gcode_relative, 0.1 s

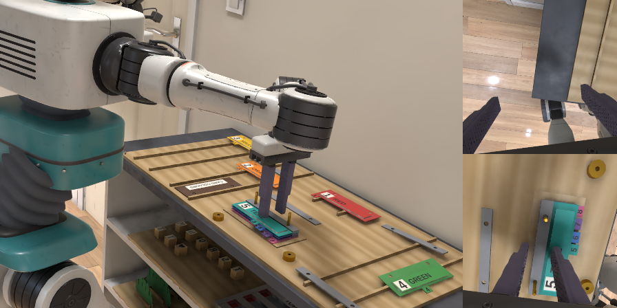R 314 -376 842, 0 1 -100, -96 28 0, 36. L 410 180 953, 0 0 -100, 0 -100 0, 128. Base. Camera -705 -971 1399, 76 54 -35, 61 -79 11

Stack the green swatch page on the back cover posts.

T1 G91 G1 X0.2 Y-1.4 Z5.0 A0.0 B0.0 C-1.5 S36.3
